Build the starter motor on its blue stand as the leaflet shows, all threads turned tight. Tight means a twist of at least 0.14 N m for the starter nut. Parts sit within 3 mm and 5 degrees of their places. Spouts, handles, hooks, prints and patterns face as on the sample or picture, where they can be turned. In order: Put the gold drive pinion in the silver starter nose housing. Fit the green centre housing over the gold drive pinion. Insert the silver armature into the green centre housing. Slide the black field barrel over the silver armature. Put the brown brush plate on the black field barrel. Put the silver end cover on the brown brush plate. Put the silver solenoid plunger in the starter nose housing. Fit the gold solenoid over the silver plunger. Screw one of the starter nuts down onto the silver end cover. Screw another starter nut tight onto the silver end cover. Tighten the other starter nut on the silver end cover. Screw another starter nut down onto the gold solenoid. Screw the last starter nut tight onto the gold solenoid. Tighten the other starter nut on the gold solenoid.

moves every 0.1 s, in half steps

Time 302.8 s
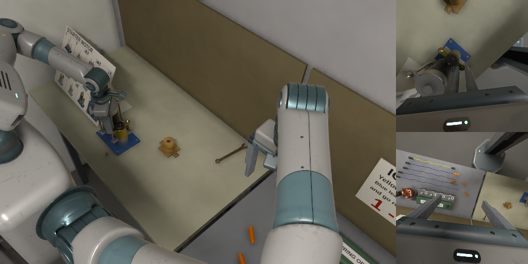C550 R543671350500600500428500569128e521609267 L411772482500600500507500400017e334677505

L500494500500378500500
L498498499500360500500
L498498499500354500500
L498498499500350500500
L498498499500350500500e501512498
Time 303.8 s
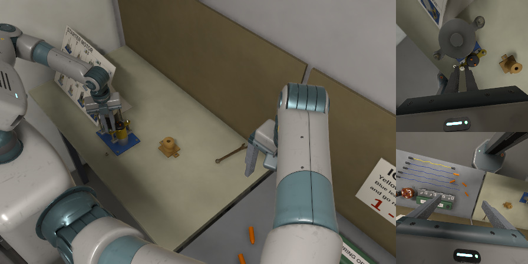C550 R543671350500600500428500569128e521609267 L411771482500600500594500533017e332682504

L498500499500350500500
L498498499500350500500
L498498499500350500500e499512497
L498500499500358500500
L498508499500394500500
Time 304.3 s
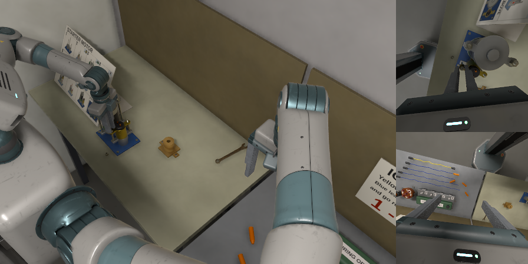C550 R543671350500600500428500569128e521609267 L411771482500600500525500597017e331684503

L498516499500436500500
L498516499
hold
hold
hold
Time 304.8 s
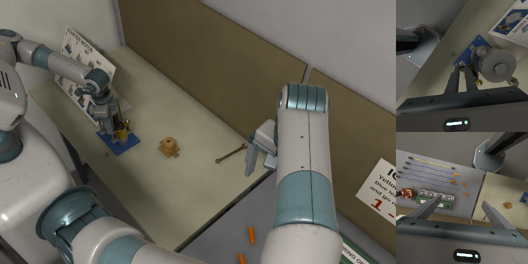C550 R543671350500600500428500569128e521609267 L411774482500600500498500600017e331686503

hold
L498500499500540500483
L498500499500582500500
L498498499500618500500e509486505
L499498497500634500500
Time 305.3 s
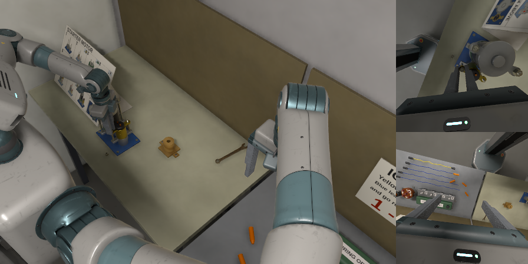C550 R543671350500600500428500569128e521609267 L411774482500600500528500596017e332685503

L499498497500638500500
L501498498501640498500
L499498497500640500500e511484506
L499498497500640500500
L499498497500642500500
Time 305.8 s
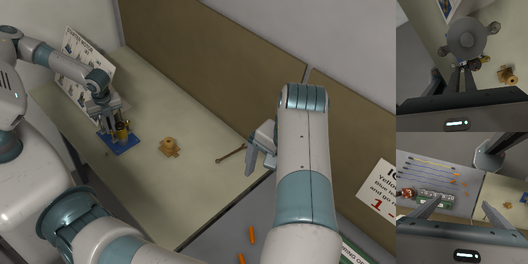C550 R543671350500600500428500569128e521610267 L411774482500600500593500537014e333682504

L497498496500642500500
L497498496500642500500
L497498496500640500500e509482505
L497498496500640500500
L497498496498640499500
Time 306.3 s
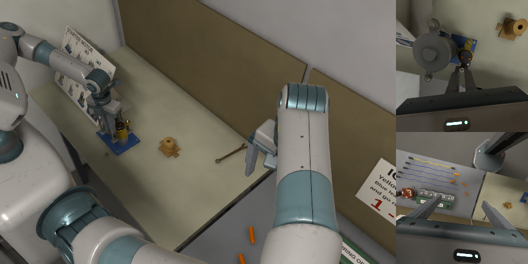C550 R543671350500600500428500569128e521610267 L412774482500600500586500448014e334680505

L497498496498642499500
L497498496498634499500
L496498498498600499500
L496498498498560499500
hold
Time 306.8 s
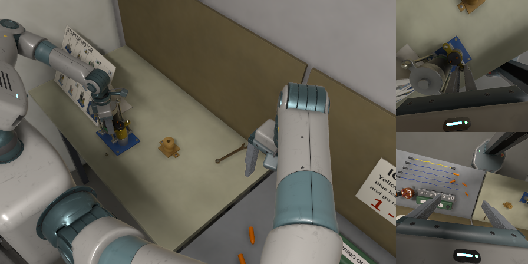C550 R543671350500600500428500569128e521610267 L412774482500600500525500403014e335678505

hold
hold
L496498498500500500500
hold
hold
L496498498500498500510
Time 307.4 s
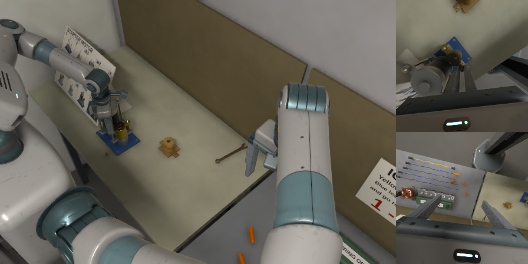C550 R543671350500600500428500569128e521610267 L412774482500600500521500402014e335678505

hold
hold
hold
L498500499500500500500
L498500499500500500492
hold
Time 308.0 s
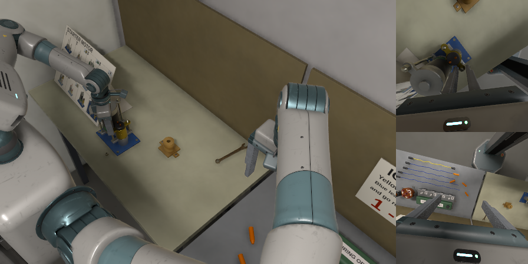C550 R543671350500600500428500569128e521610267 L411774482500600500521500402018e335678505

L498498499
hold
hold
L498492499
L498466499e499476502
L498438499e493466501
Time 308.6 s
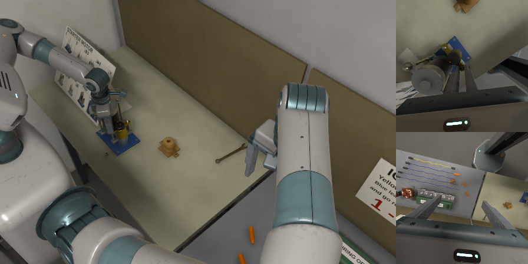C550 R543671350500600500428500569128e521610267 L411772482500600500521500402016e335677505

L498418499500492500500
L497418496500482500500
L497436496500468500500
L497456496500458500500
L497474496500452500500
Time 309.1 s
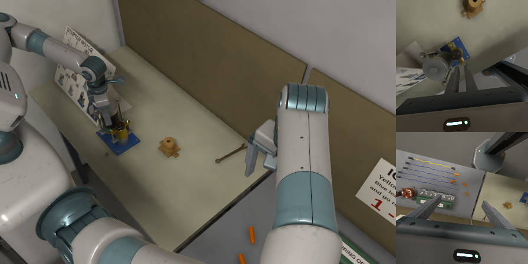C550 R543671350500600500428500569128e521610267 L411760481500600500537500407016e332671505

L496480498500448500500
L497484496500446500500
L496486495500446500500
L492486494500446500500
L492486494500446500500
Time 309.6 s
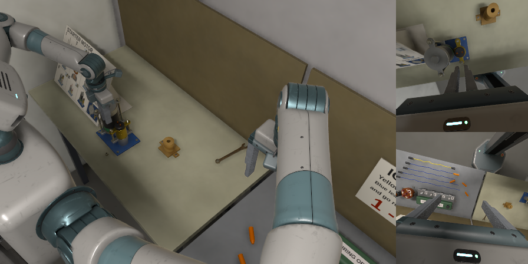C550 R543671350500600500428500569128e521610267 L411757481500600500566500425016e331671505

L491488491500446500500e498496499
L491490491500446500500e498496499
L491490491500446500500e498496499
L491490491500448500500e498496499
L490492490500448500500
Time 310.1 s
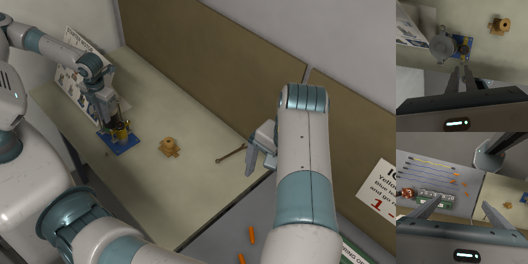C550 R543671350500600500428500569128e521609267 L409755480500600500588500453016e330670504

L490492488500448500500
L490494488500446500500
L490496488500446500500
L490496490500446500500
L488498489500446500500
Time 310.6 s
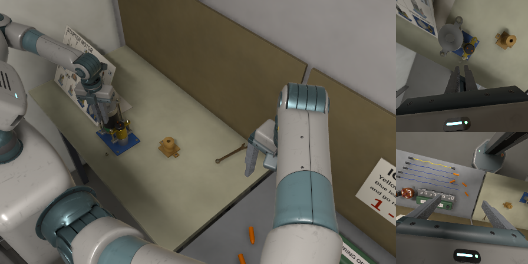C550 R543671350500600500428500569128e521609267 L408754478500600500599500487016e329671504

L488498489500446500500
L489500487500446500500
L489500487500446500500
L489502487500446500500
L490504490500446500500e496498500
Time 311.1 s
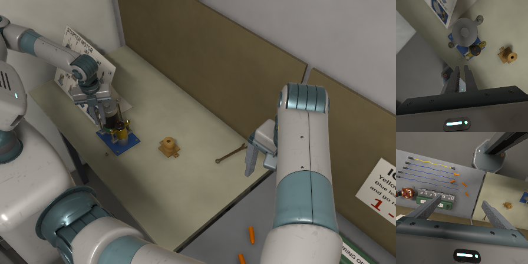C550 R543671350500600500428500569128e521609267 L406754476500600500598500522016e327672503

L490504490500446500500
L491506491500448500500
L491506491500448500500
L491508491500448500500
L491508491500446500500
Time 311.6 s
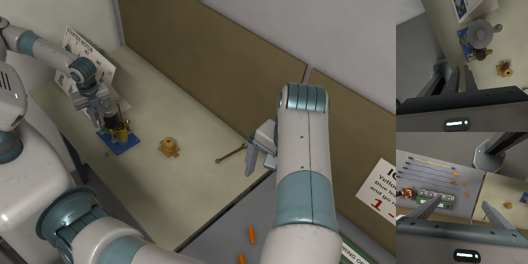C550 R543671350500600500428500569128e521610267 L405756474500600500584500554016e326672503

L491510491500446500500
L493510492500446500500
L494510494500446500500
L496510495500446500500
L496512495500446500500
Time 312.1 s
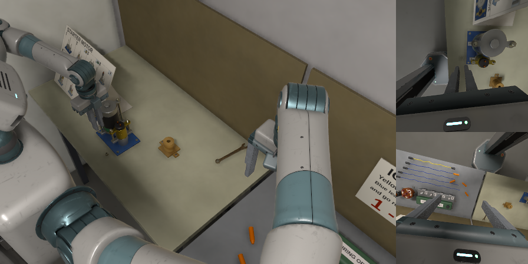C550 R543671350500600500428500569128e521610267 L404758473500600500560500580016e326674503

L496512495500446500500
L497512496500446500500
L496512498500446500500
L496514498500448500500e502504501
L498514499500448500500
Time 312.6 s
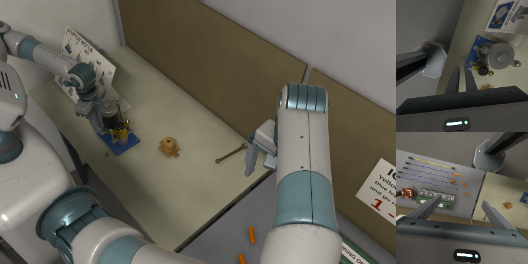C550 R543671350500600500428500569128e521610267 L403761473500600500528500596016e326676503

L498512499500448500500
L498512499500446500500
L499512497500446500500
L499512497501446498500
L499512497501446498500
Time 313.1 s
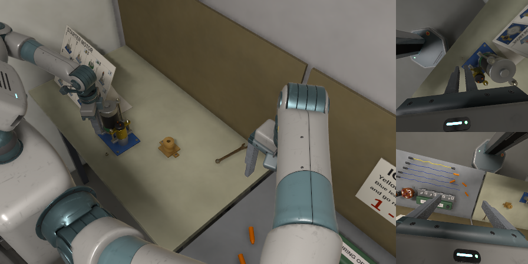C550 R543671350500600500428500569128e521610267 L403763473500600500496500600016e326678503

L498512499500446500500
L498514499500446500500
L498514499500446500500
L498514499500446500500
L498512499500448500500
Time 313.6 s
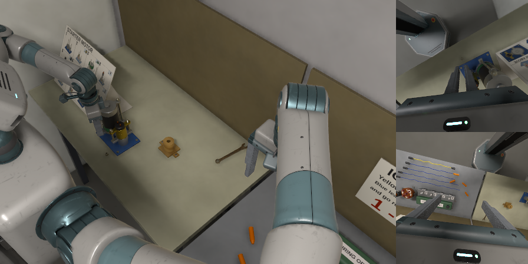C550 R543671350500600500428500569128e521610267 L403766473500600500458500591016e326680502

L498512499500448500500e504508500
L498512499500448500500e504506500
L499512497500446500500e504504502
L499512497500446500500
L498514499500446500500
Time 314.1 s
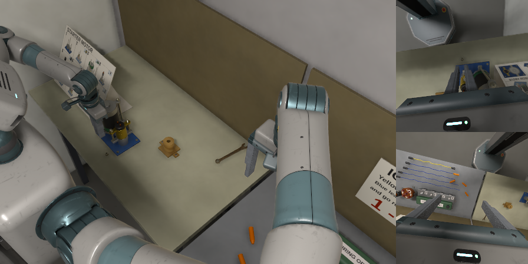C550 R543671350500600500428500569128e521609267 L403769473500600500430500571016e326682502

L498514499501446498500
L498514499501446498500
L498520499500450500500
L496554498500462500500
L498590499
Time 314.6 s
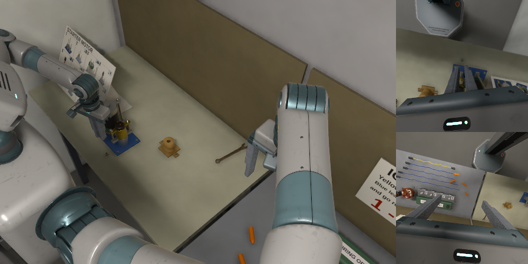C550 R543671350500600500428500569128e521610267 L403774473500600500411500545016e326684502

L498608499
L498604499e517544498
L498572499
hold
hold
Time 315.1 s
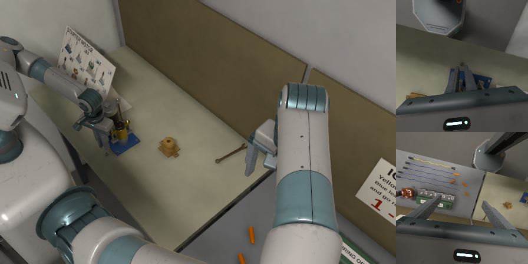C550 R543671350500600500428500569128e521610267 L403790473500600500410500543016e329692501

hold
L499500497
hold
L498502499500500500513
L498516499
L498534499500498500500
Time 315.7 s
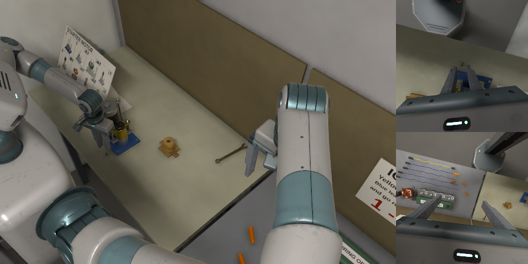C550 R543671350500600500428500569128e521610267 L403790473500600500410500543029e329693501

L498550499
L498556499
L498550499
L498540499
L496526498
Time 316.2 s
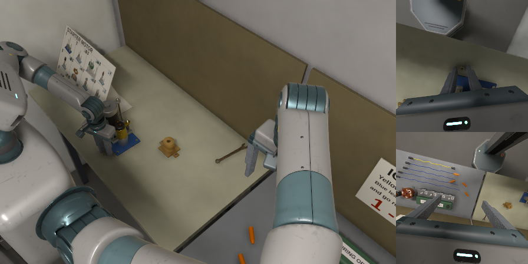C550 R543671350500600500428500569128e521610267 L403800473500600500409500542029e331697500

L498514499
hold
hold
hold
L498498499500500500472
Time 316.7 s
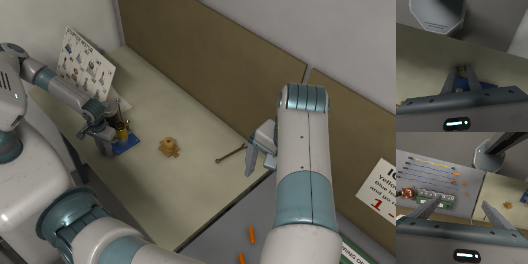C550 R543671350500600500428500569128e521610267 L403802473500600500409500542029e331698500

hold
hold
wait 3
L499494497
L499472497501496498500
L498444499501492498500
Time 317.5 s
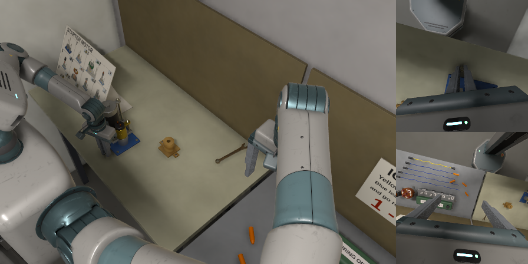C550 R543671350500600500428500569128e521610267 L403801473500600500409500542012e331698500

L498408499500480500500e485454508
L498378499500470500500
L502358501500460500500
L504350505499454502500
L521354520499452502500
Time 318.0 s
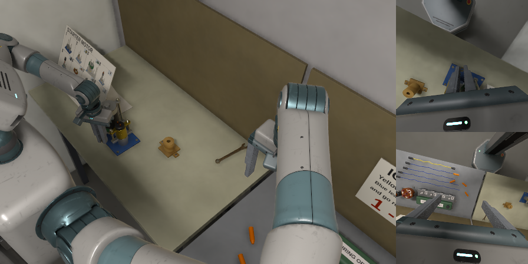C550 R543671350500600500428500569128e521609267 L404777473501600500402501521012e327688501

L538362539499452502500
L559374556500452500500
L570386569500452500500e548452521
L582420580500452500500e566468521
L590460586500452500500e575482522
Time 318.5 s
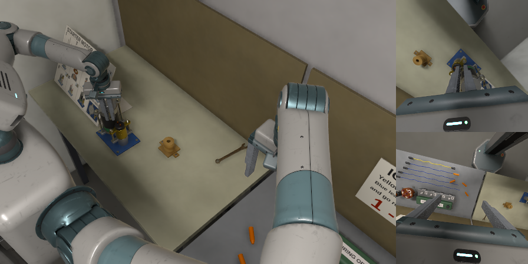C550 R543671350500600500428500569128e521609267 L416755485500600500401500489012e332679504

L583516578500452500500
L567558565503456499500
L542580540503464499500
L520578522503472499500
L507556508
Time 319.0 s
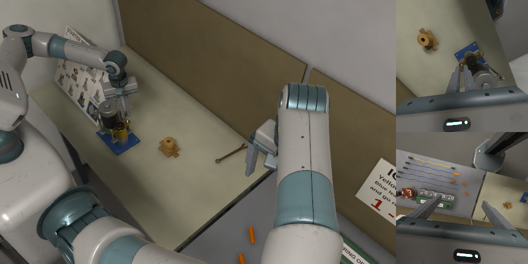C550 R543671350500600500428500569128e521610267 L426766495499600500407499464012e343683506

hold
hold
hold
hold
hold
L498502499
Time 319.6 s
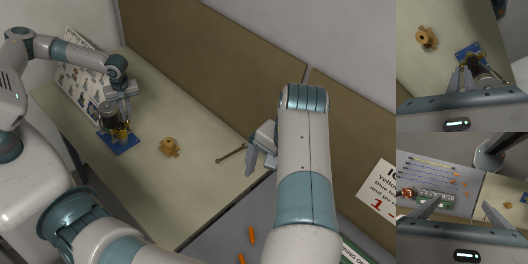C550 R543671350500600500428500569128e521610267 L427768495500600500407500462012e344685506

L498506499
L498512499
L498516499
L498518499
L498520499
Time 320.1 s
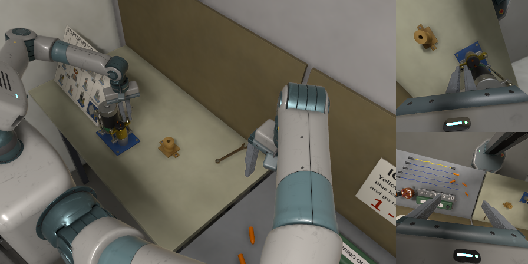C550 R543671350500600500428500569128e521610267 L427771495500600500407500462012e344686506

L496518498
L498518499501506498500
L498512499501542498500
L499506497500584500500e505490503
L498506499500620500500
